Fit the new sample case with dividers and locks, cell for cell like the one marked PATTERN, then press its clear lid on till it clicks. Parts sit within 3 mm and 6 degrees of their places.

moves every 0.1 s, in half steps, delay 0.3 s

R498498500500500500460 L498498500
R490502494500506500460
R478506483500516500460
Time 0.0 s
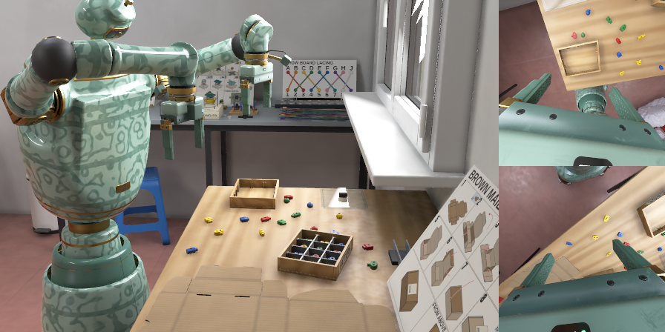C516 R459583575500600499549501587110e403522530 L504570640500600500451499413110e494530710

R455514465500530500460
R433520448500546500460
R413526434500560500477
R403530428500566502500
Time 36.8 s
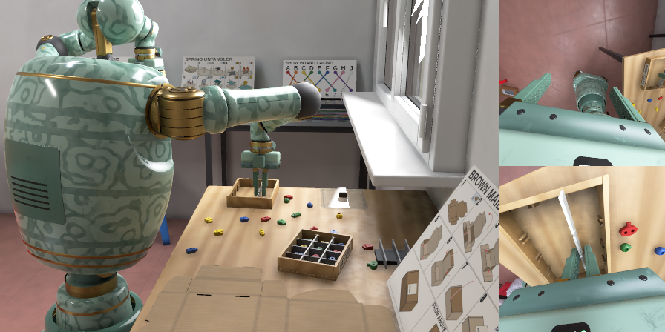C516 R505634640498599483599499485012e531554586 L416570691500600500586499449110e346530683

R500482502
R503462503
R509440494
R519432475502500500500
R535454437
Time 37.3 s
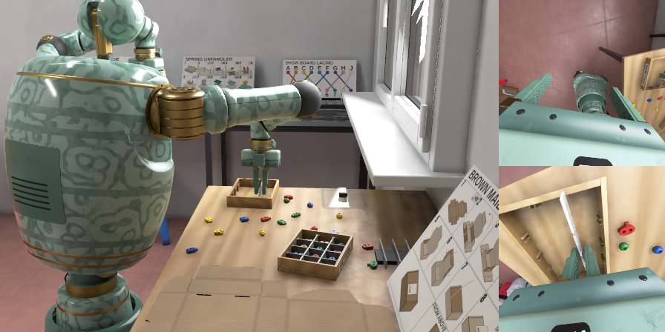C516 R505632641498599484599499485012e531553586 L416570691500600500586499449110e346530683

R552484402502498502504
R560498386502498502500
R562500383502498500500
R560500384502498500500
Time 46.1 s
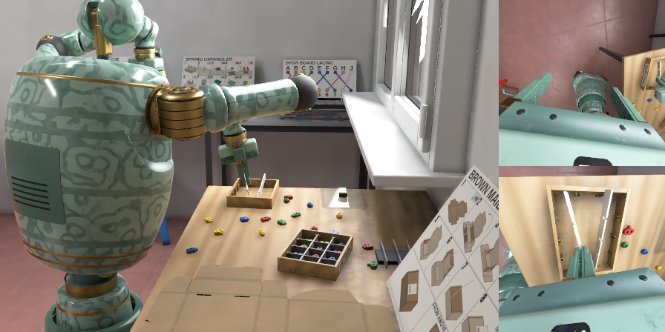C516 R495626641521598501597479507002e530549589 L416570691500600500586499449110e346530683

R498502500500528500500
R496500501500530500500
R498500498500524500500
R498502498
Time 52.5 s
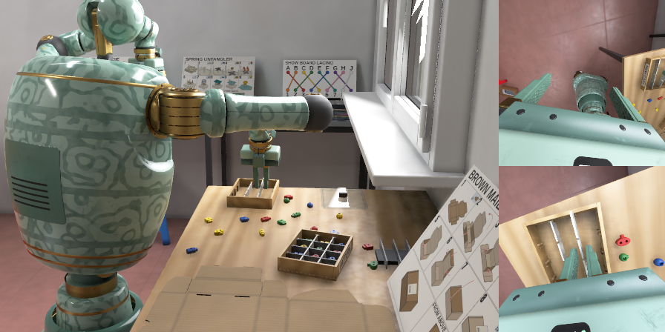C516 R506630646502598517599501483016e537559573 L416570691500600500586499449110e346530683

hold
hold
R500498500
hold
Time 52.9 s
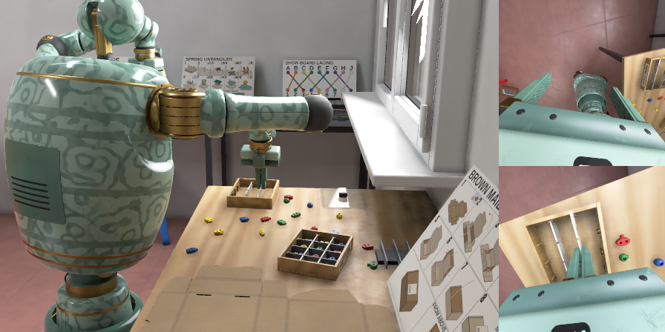C516 R506630646502598518599501483002e537559573 L416570691500600500586499449110e346530683

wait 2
R498490500496500501500
R498482500492500502500
R500478500484498502500
R500482498476496503500
R498486498479492509500
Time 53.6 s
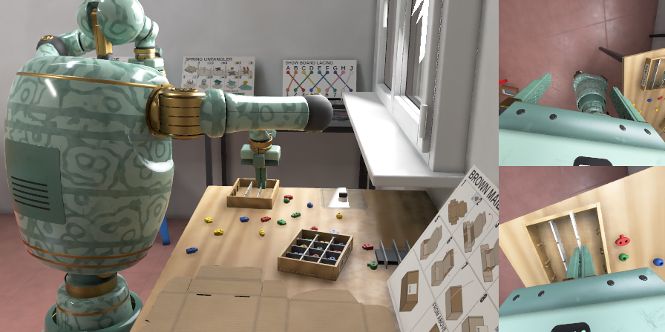C516 R506629646502599516599501483002e537559574 L416570691500600500586499449110e346530683

R498492498487484515500
R499496496497478521500
R499500496501476522500
R499500496501478520500
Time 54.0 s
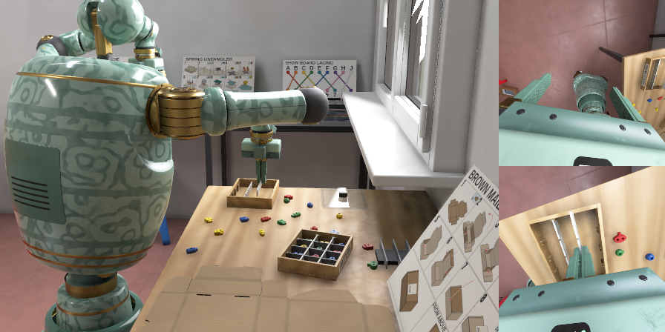C516 R506625646499600503599502486002e535555579 L416570691500600500586499449110e346530683

R497500497500484516500
R498498498500490510500
hold
hold
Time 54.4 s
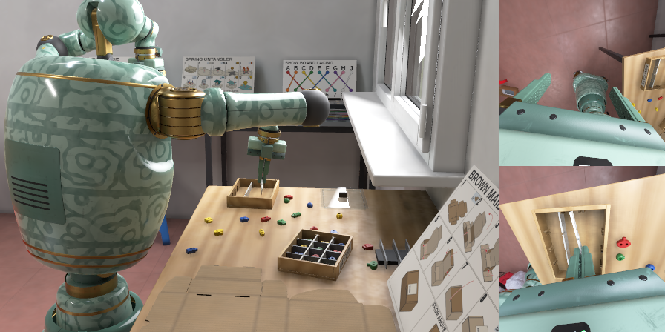C516 R505625646483599499599517503002e536557578 L416570691500600500586499449110e346530683

R500500498
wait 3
R500502498
R498506498
R498508498
R498510498
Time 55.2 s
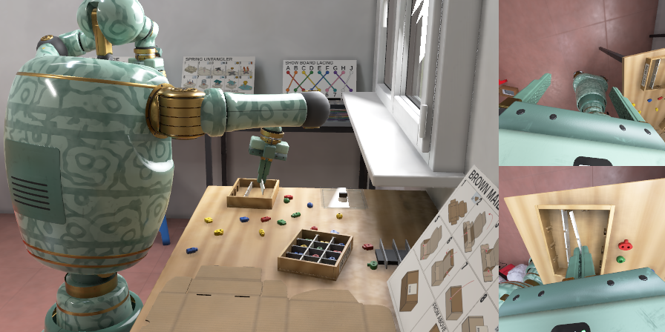C516 R505625646479598498597521507002e536557577 L416570691500600500586499449110e346530683

R500508498500506498500
R500504500500518498500
R502500500500528500500
R502500498500530500500
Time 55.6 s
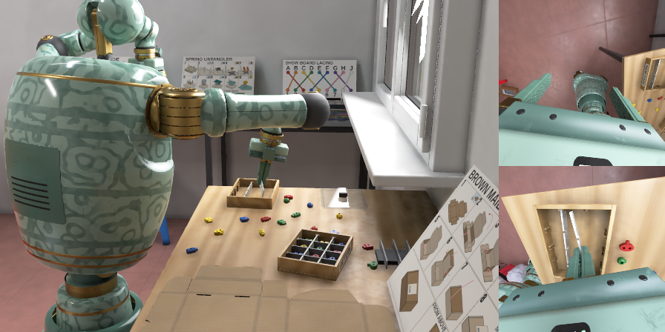C516 R505627645479598498597521507002e536558577 L416570691500600500586499449110e346530683

R502502498500524500500
R500504498
R500504500
R500504500500500500500
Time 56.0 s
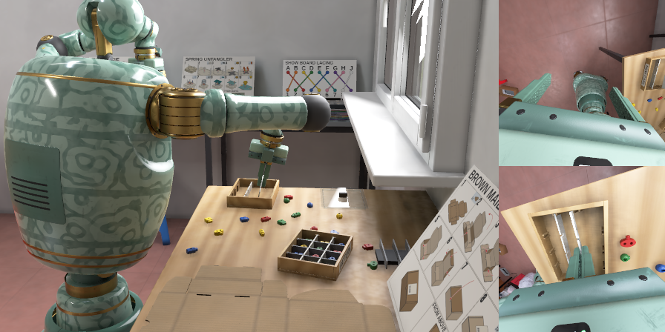C516 R505628645480598501597520490002e536559576 L416570691500600500586499449110e346530683

R500504500
R502502498
R503502497
hold
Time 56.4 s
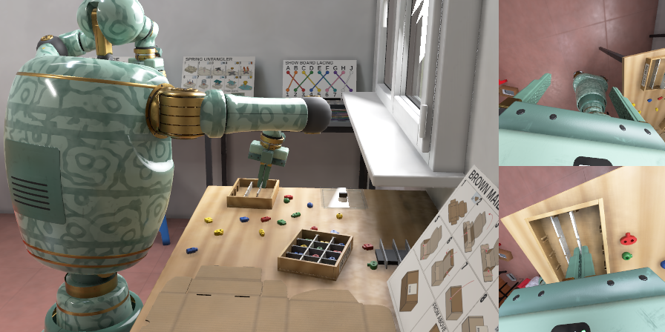C516 R505629645480598503597521485002e536560575 L416570691500600500586499449110e346530683

R504502499
R504500499
hold
hold
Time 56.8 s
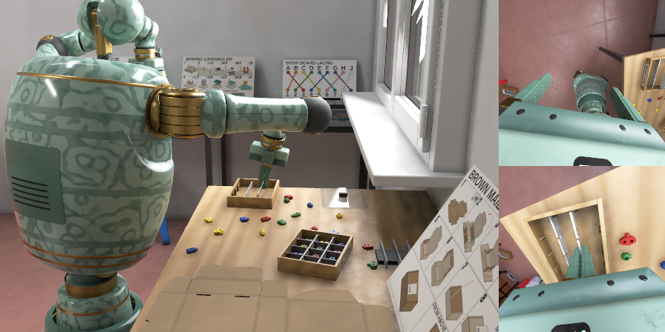C516 R506629645479598502597521485002e536560575 L416570691500600500586499449110e346530683

R500502498499500494500
R498502498498500484500
R496500501497500476500
R494500501496500472500
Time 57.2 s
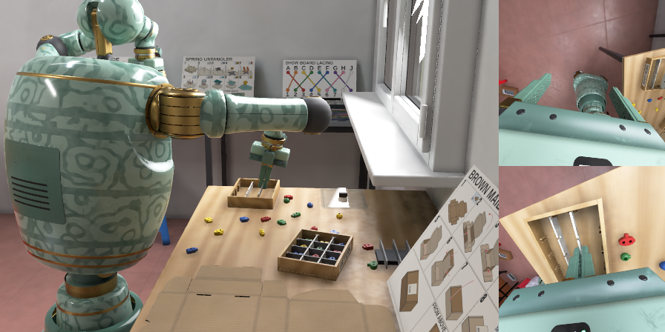C516 R506629645480598502597520485002e536561575 L416570691500600500586499449110e346530683

R496500501495500477500
R498500498497500488500
hold
hold
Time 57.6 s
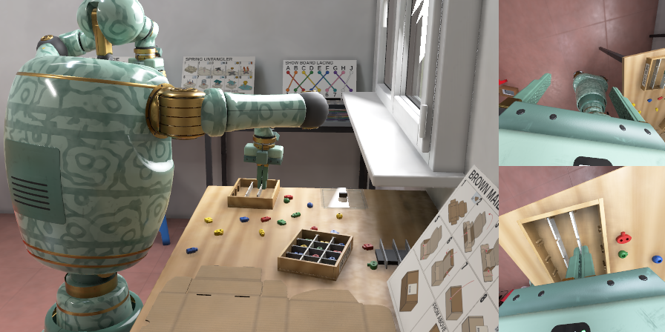C516 R506630645497600500599503485002e535558579 L416570691500600500586499449110e346530683

hold
R500506500
R500514498
R500518498
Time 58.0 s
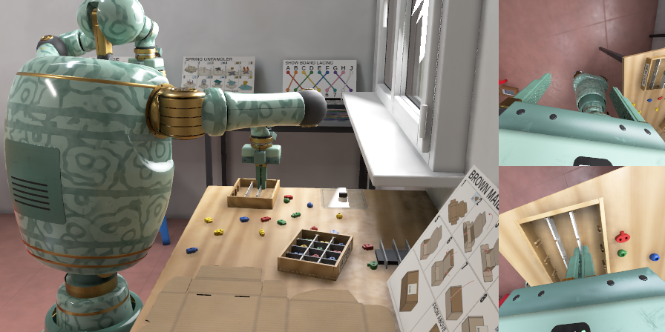C516 R506630645500600500599500484002e534557581 L416570691500600500586499449110e346530683

R500516498
hold
R500502498500500500510
hold
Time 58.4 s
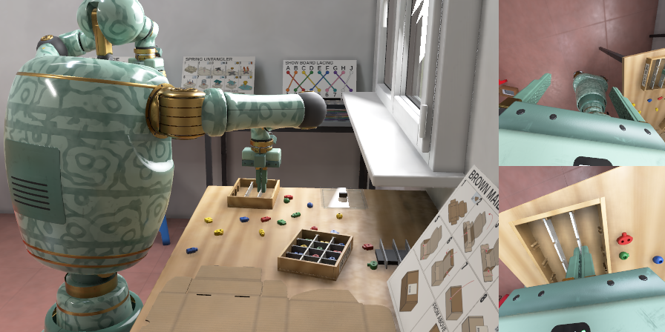C516 R506633645500600499599500484002e534559581 L416570691500600500586499449110e346530683

hold
hold
hold
hold
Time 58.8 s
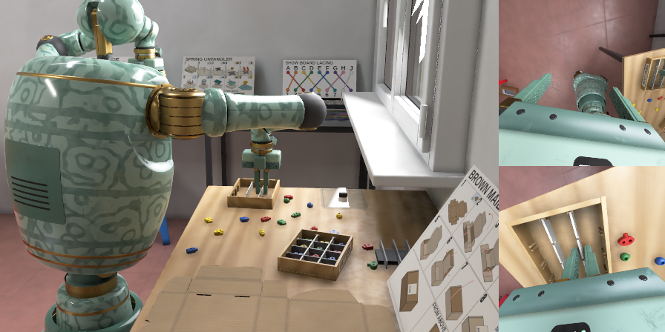C516 R506634645500600499599500484012e534559581 L416570691500600500586499449110e346530683

R498482500
R500462498500498500500
R508442488500492500500
R518436471500482500500
R537458438500462500500
R555488409500444500527
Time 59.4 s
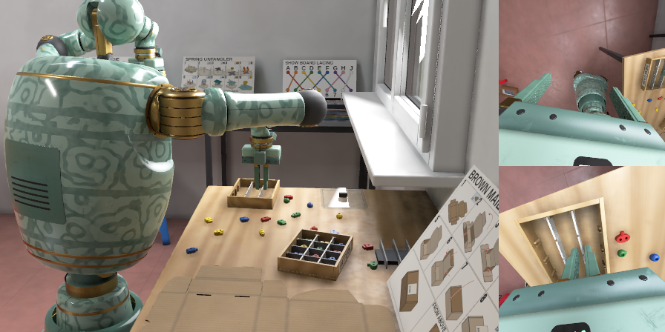C516 R506629645500600499599500486012e534557580 L416570691500600500586499449110e346530683

R564504395500436500500
R566506393500434500500
R565508391498434500500
R563508391498434500500
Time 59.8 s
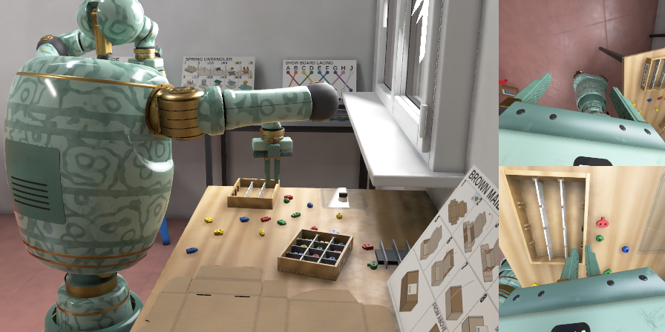C516 R515622631500600500599500517030e539551567 L416570691501600499586499449110e346530683

R564508393500434500500
R566506393500436500500
R565508391498434500500
R564508395498436500500
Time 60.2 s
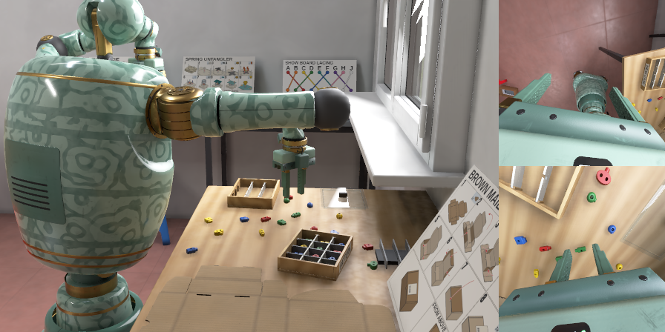C516 R529624608500600500580500561039e542550541 L416570691501600499586499449110e346530683

R562508402500440500500
R554506412500446500500
R540504433500460498500
R529502454498474498500
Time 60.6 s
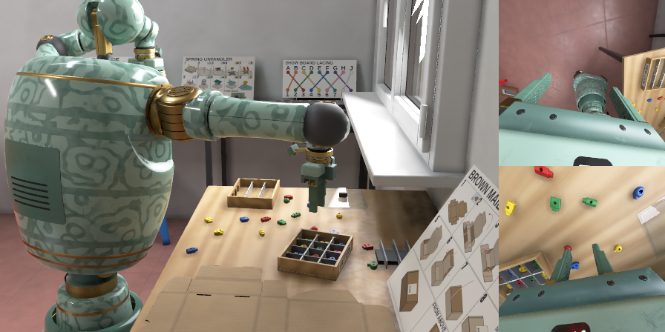C516 R544625587499600501543500590039e536554518 L416570691501600499586499449110e346530683

R515500478498486498500
R505500493
hold
hold
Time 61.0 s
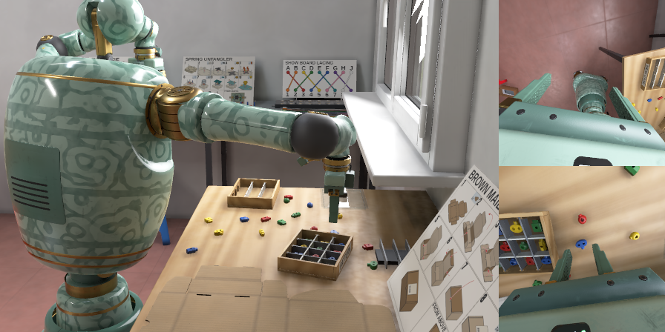C516 R552626574500600500518500598039e530556506 L416570691501600500586499449110e346530683

hold
R500510500500498500500
R498522500500494500500
R498534500500490500500
R498542500500490500500
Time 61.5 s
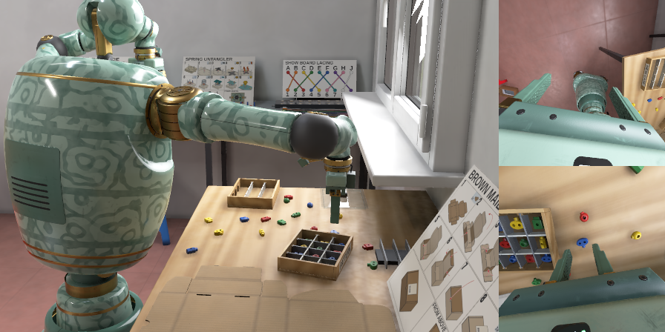C516 R552626574500600500517500599039e530556506 L416570691500600500586499449110e346530683

R500536498500494500500
R500526498
R500514500
hold
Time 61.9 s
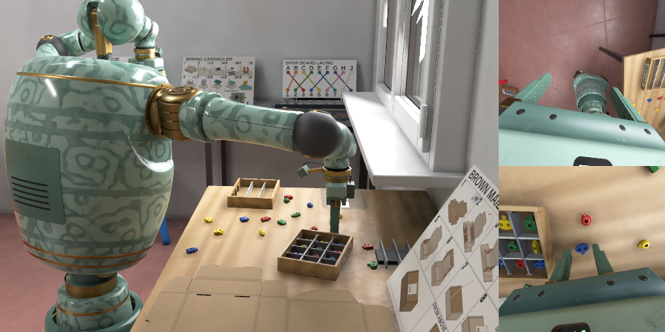C516 R552634574500600500511500599039e531556508 L416570691500600500586499449110e346530683

hold
R500498498500500500483
hold
hold
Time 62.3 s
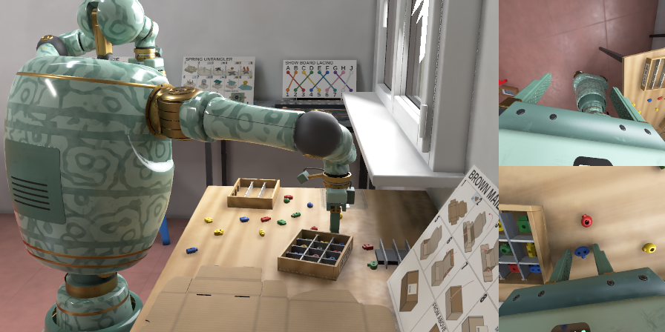C516 R552637574500600500510500599039e532556509 L416570691500600500586499449110e346530683

hold
hold
R498498500500500500496
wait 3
R500482500
R498464500
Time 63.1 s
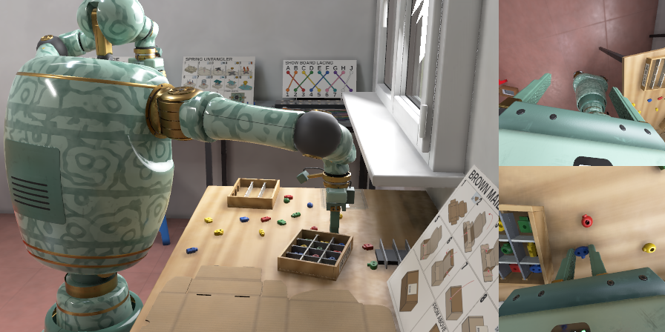C516 R551636574500600500510500599025e532556509 L416570691500600500586499449110e346530683

R488444511
R473436525
R446456551500502500500
R420484574
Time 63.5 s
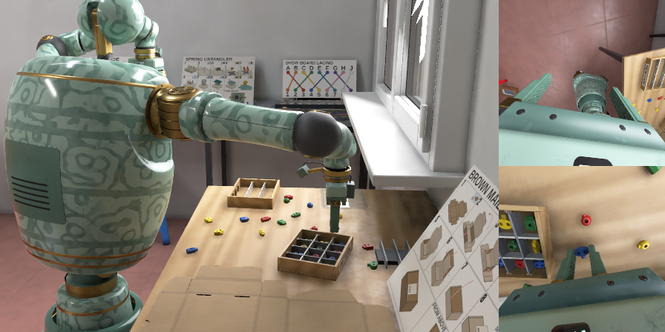C516 R551631575500600500510500599025e531556508 L416570691500600500586499449110e346530683

R408498584500502500500e540484577
R407502587e537478592
R407500587500502502500
R405502585500502502500
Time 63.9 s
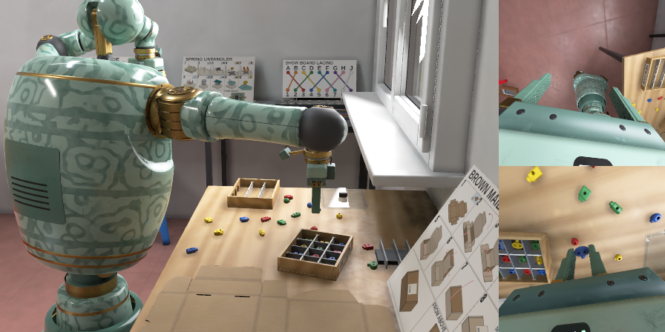C516 R538624586500600500511500599025e534555513 L416570691500600500586499449110e346530683

R405500587502504502500
R407502587
R407502585500502502500
R407502585e487498630
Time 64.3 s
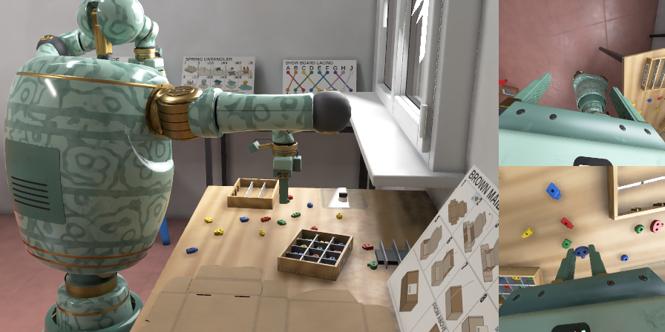C516 R518624604501600499513501599025e541551535 L416570691500600500586499449110e346530683

R412500582502502502500
R422502573
R444506552
R466512532500502500500
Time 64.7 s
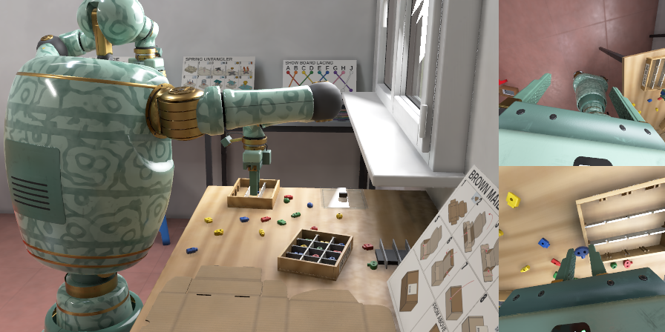C516 R498625622500600499514501599025e540550562 L416570691500600500586500449110e346530683

R485510514
hold
hold
R500498500
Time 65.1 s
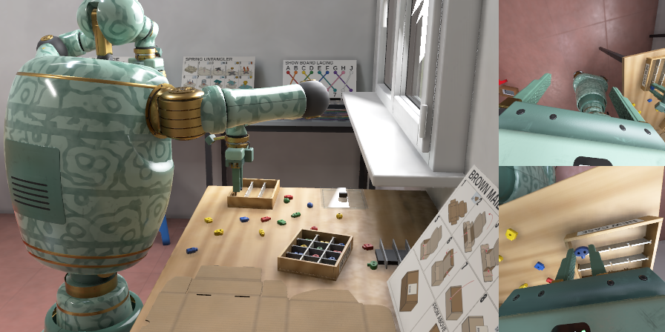C516 R488626631500600499516501599025e535552578 L416570691500600500586499449110e346530683

hold
hold
hold
R502502500
R504506501
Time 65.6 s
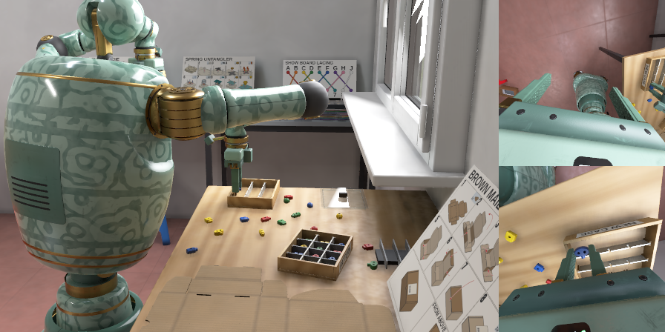C516 R488626632500600500516500599025e535552579 L416570691500600500586499449110e346530683

R504514501
R500520500
R498528498
R500530500
R500524500
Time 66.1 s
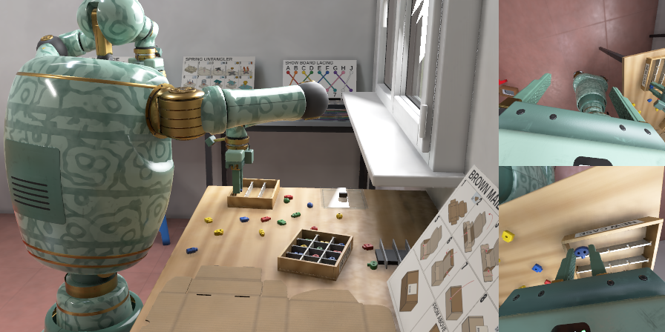C516 R488628632500600500516500599025e535553579 L416570691500600500586499449110e346530683

R500516498
R500508498
hold
hold
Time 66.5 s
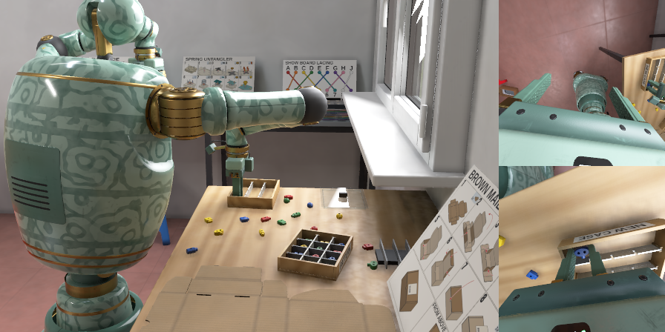C516 R488634632500600500516500599025e534556580 L416570691500600500586499449110e346530683

R500500498
R500502498500500500510
R500502500500500500504
hold
R500500498
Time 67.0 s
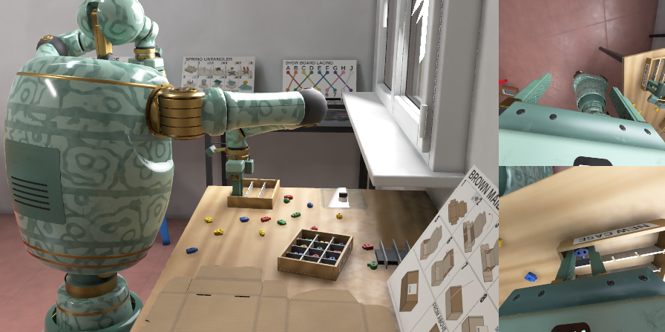C516 R488635632500600500516500599025e534557580 L416570691500600500586499449110e346530683

hold
hold
hold
hold
hold
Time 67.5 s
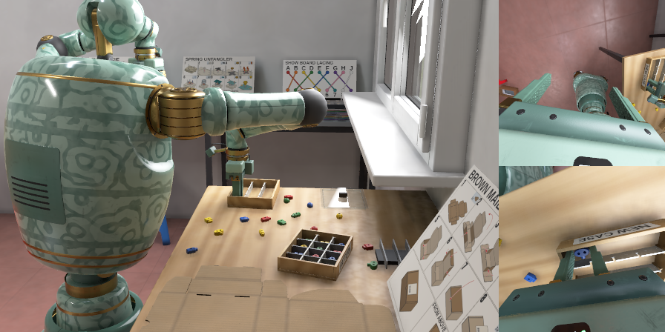C516 R488635632500600500516500599029e534557580 L416570691500600500586499449110e346530683

R500486500
R500474502
R500478510
R502488520500500500471
R505496530
R505498532
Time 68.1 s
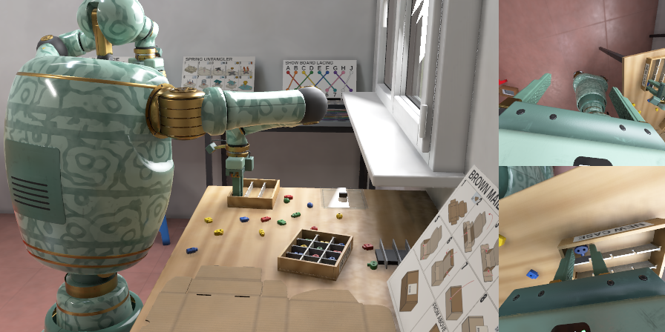C516 R488632632500600500516500599029e535556580 L416570691500600500586499449110e346530683

R502500520
R502500508
R500506500
R500514500
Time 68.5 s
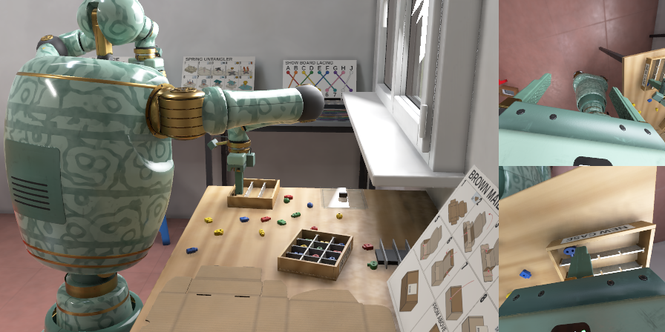C516 R489632638500600500516501599000e533555583 L416570691500600500586499449110e346530683

R500516498
R500512498
R499508494
R498502490
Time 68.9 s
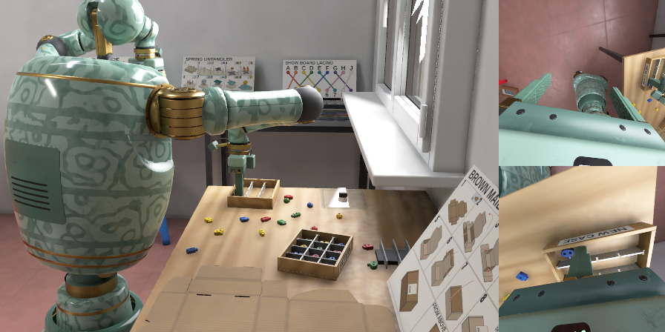C516 R489634639500600499516501599000e533556584 L416570691500600500586499449110e346530683

R497500486
R497498486
R498498490
hold
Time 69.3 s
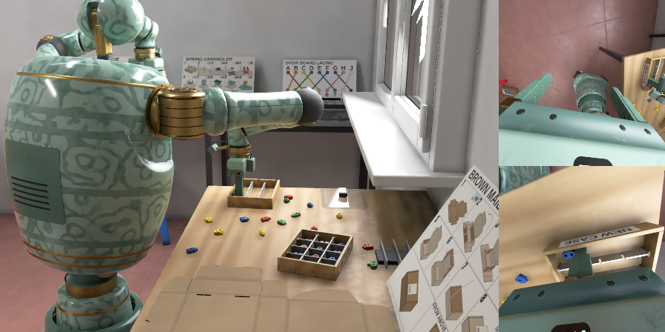C516 R489635637500600500516500599000e533557584 L416570691500600500586499449110e346530683

R500494500
R501490504
hold
hold
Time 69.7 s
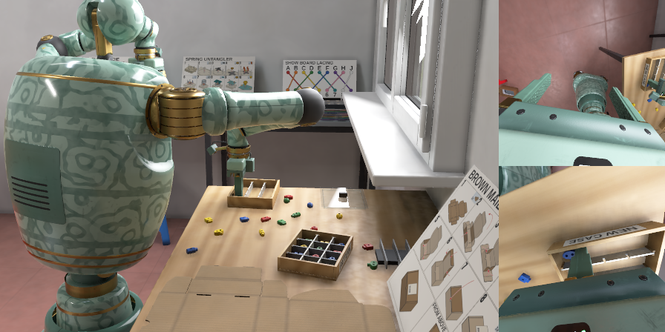C516 R489635636500600500516500599000e533557583 L416570691500600500586499449110e346530683

hold
R500484500
R500466498
R505446493502504500500
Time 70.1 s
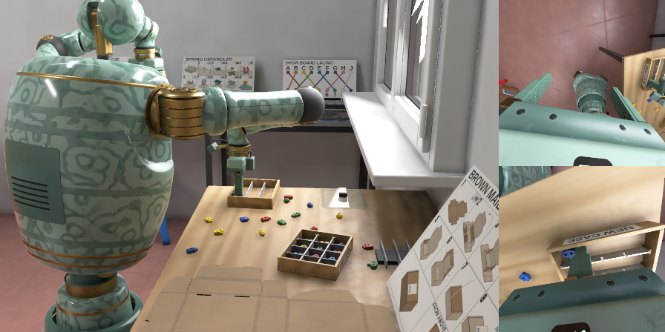C516 R489634636500600500516500599000e533556583 L416570691500600500586499449110e346530683

R514438478500510500500
R533458447500524500500
R554490420500536500530
R564506403500544500500
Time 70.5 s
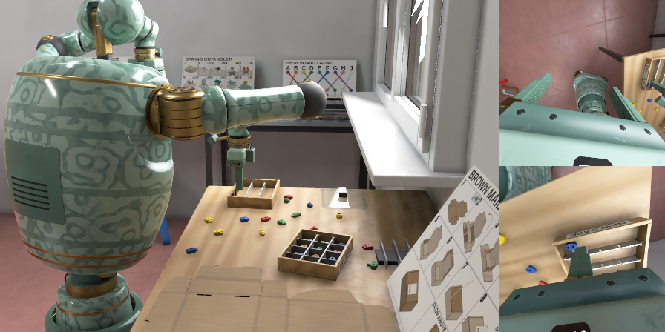C516 R490626636500600501518499598000e534553581 L416570691500600500586499449110e346530683

R565510399498546500500
R563510399498546500500
R564510401498546498500
R559508409498542498500
